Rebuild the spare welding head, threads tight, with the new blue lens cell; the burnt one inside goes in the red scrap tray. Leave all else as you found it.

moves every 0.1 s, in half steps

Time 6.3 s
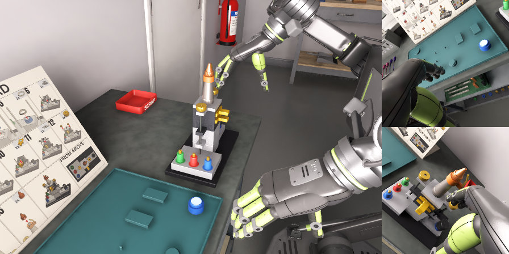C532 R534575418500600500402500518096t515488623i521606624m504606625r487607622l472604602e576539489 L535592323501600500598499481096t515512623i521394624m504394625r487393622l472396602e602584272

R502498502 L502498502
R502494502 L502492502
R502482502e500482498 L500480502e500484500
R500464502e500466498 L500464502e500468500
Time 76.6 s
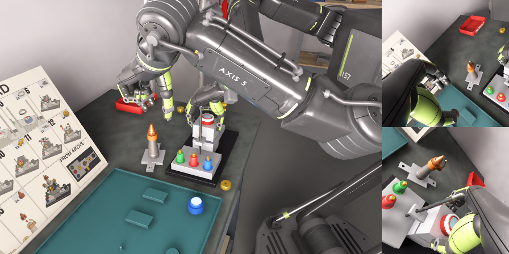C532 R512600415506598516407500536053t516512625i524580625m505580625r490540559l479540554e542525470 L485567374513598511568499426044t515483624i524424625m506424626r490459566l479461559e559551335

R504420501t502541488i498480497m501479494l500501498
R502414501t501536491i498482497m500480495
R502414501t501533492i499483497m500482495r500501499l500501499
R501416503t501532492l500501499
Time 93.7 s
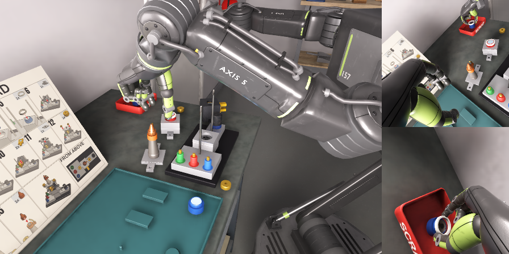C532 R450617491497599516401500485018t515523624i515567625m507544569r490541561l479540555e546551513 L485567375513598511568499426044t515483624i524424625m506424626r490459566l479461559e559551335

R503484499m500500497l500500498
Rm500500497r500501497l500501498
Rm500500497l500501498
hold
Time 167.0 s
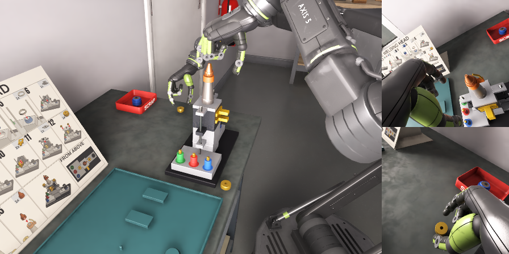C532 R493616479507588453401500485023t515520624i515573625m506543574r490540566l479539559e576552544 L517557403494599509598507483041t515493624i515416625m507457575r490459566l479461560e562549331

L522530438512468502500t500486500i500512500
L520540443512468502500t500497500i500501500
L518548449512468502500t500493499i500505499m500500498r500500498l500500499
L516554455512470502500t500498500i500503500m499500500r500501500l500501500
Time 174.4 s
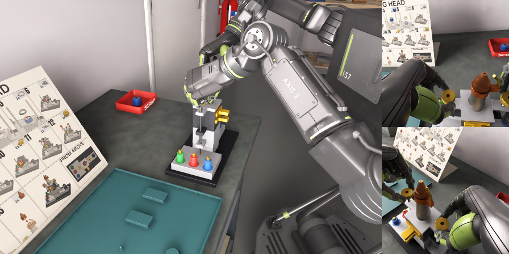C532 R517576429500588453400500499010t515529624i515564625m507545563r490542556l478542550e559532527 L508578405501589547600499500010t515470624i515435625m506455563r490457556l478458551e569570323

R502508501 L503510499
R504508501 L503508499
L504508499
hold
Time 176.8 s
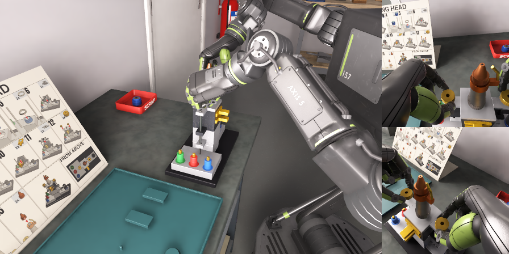C532 R517578429500588453400500499010t515529624i515564625m507545563r490542556l478542550e559533527 L509580405495589546600505500010t515469624i515434625m506455563r489457556l478458551e570573321

R502502501 L502502501
R502504501 L502504501
R503504499 L503504499
R503502499500502500500 L501502498500502500500
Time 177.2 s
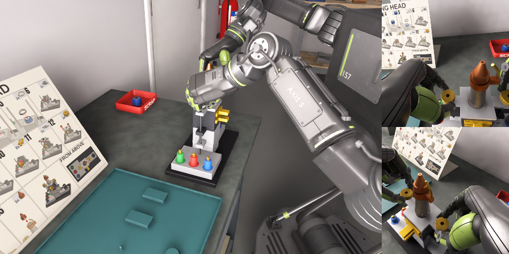C532 R517580429500588453400500499010t515529624i515564625m507545563r490542556l478542550e559533527 L509581405496589546600505499010t515469624i515434625m506455563r489457556l478458551e571573321

R503502499500512500500 L499500497500512494500
R505500497500522500500 L495498496502522488500
R505500497500532500500 L494498498501530492500e496488501
R505500497500536500500 L496496499501536498500
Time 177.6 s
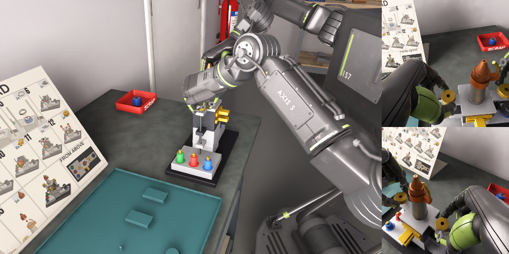C532 R517580429492588453401500517010t515529624i516564625m507545563r490542556l478542550e556532524 L508581405509589546598499482010t515470624i515435625m506455563r489457556l478458551e570572322

R505498497500534500500 L496496499502536501500
R505498497502532501500t502510497i501491497r500501500 L498496499502532501500t500490498i502510498
R505500497502522501500t501503499i500497499 L499496497499520502500t500496499i501503499
R503500497500510500500t500499500i500501500r500499500 L501498498499510502500t500501500i500499500
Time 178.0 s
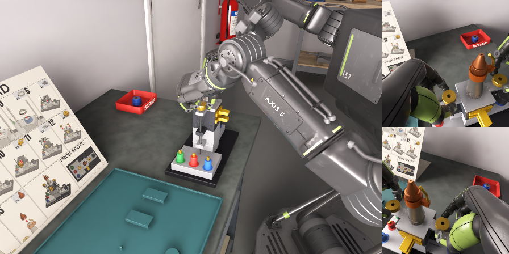C532 R518580429483588456407500536011t514529624i515565625m507545563r490543556l478542550e552529517 L508581405518588543593499463012t516472624i516435625m506455563r489457556l478458551e569572323

Rt500496500i500503500r500499500 Lt499503500i499496500
Rt500496500i500503500
R502498501
R504498501t500498500m500500502r500500501l500499501 L501498498t500502500m500501502r500501502l500500502
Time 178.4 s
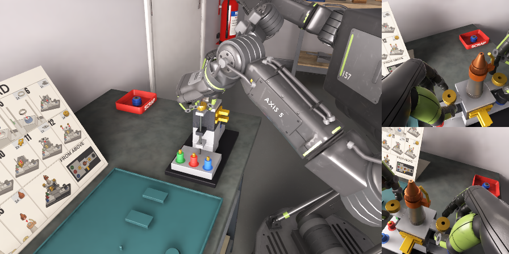C532 R518580428483588456407500536017t514525624i515568625m507545563r490542556l478542550e552529516 L508581404518588543593500462016t515474624i515432625m506455563r489457556l478458551e569572323

R510498507t501498500i500501500m500499506r500498503l500499503 L494498494t500502500i500499500m500502506r500502504
R519496514i500501500r500499506l501498506 L488498486t500502500m500502507r501503505l501502505
R522496517i500501500m500500506r500499504 L485496483i500499500m500502505r500501506l500501503
R520498517m500499503r500499503e512494514 L486496483t500501500m500501504
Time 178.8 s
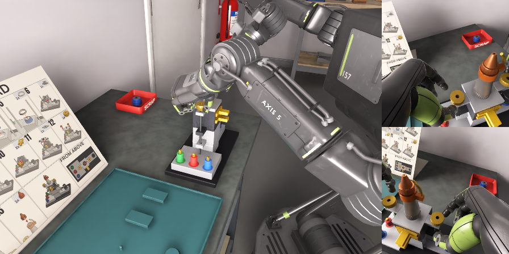C532 R521580431483588456407500536018t515524624i515570625m507544570r490540561l479540556e553530519 L505581401518588543593500462017t515476624i515430625m506458570r490460562l478460556e569571323

R513498511m500500502r500500502l500500502 L493498489m500500502r500500504l500500502
Rm500500502r500500503l500500502 Lm500500502
Rm500500502r500501503 Lm500500502r500500502
Rr500500502l500500502 L500498500m500500502l500500502
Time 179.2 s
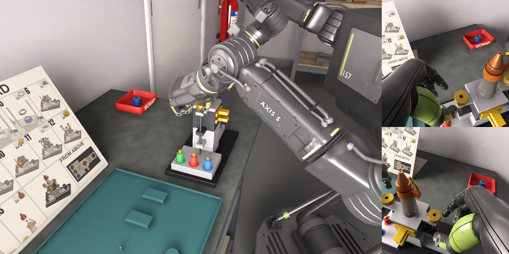C532 R522580432483588456407500536018t515523624i515570625m507543572r490540564l479539558e555529520 L504581401518588543593500462017t515476624i515430625m507458572r490460565l478460557e569571323

Rm499500502r500500502 Lm500499502r500500501
R500498500 L506496500
R480498504 L524498497l501501501
R463498505 L539498496m500499501
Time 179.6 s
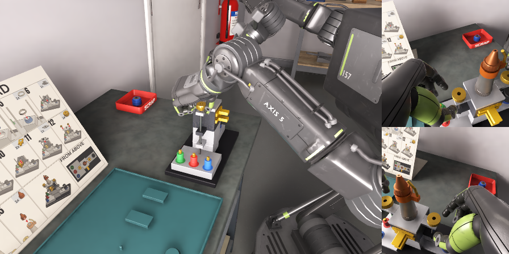C532 R519580433483588456407500536018t515523624i515570625m506543574r490540566l478540559e555529521 L507581400518588543593500462018t515476624i515430625m507457573r490460566l478461559e570571322

R469498499 L533498502
R485498487 L519498512
R493498483 L511498518
R491498481t502502500 L512498521
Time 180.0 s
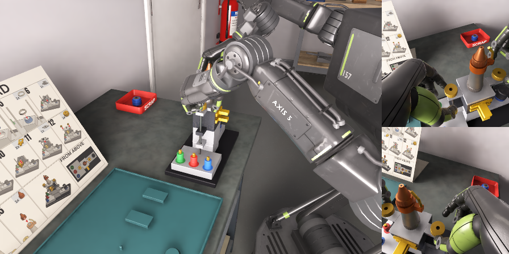C532 R515580430483588456407500536023t512519624i515570625m506543574r490540566l478540559e553530519 L510581402517588543593500463020t515476624i514426625m507457574r490460566l479461560e571572320

R491498482t504505500 L514500521i501503500
R488498484 L516500522i502506500
R486496485t505509500 L519500519i502508500
R487496488t504510500 L520500515i502510499
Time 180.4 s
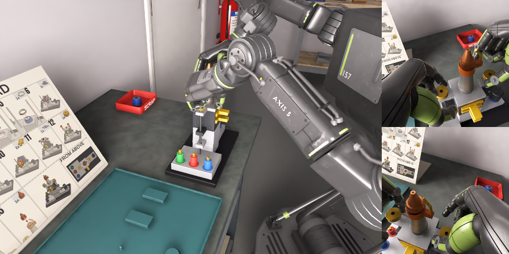C532 R512580427483588456407500536021t517520625i515570625m506543574r490540566l478540559e551529515 L513581406518588543593500462021t515476624i515424626m507457574r490460566l479461560e570572321

R498498487t502510500 L508500515i501511499
R515498486t500507499 L493498517i501511499
R533498487t498502499 L473498512
R543498491t498497500 L462498509i499499500
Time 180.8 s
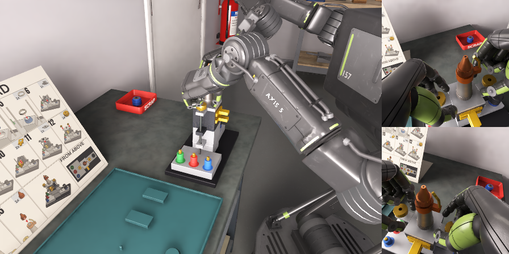C532 R517580424483588456407500536014t517528624i515570625m506543574r490540566l478540559e550529512 L509581409518588543593499462016t515477624i516435625m507457574r490460566l479461559e568572324

R533498502t498495500 L469498499i499495500
R520498510 L485498489500500500500
R512498516 L491498481
R510498520t499499500 L490498478
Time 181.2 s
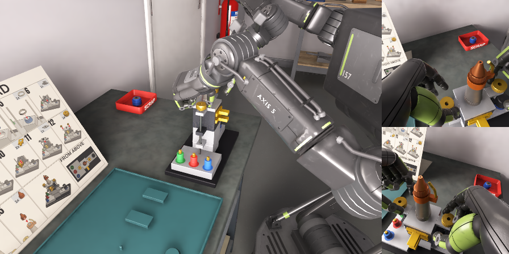C532 R520580426483588456407500536021t516524624i516575626m506543574r490540566l478540559e550528514 L506581407519588543592499462023t518481625i515430625m507456574r490460566l479461559e567572326

R514498521 L490498478t496496499
R517500518i499493499 L490498480t495492499
R519500514i500490499 L486498483t495490498
R517498512i500489499 L486496485t497489498
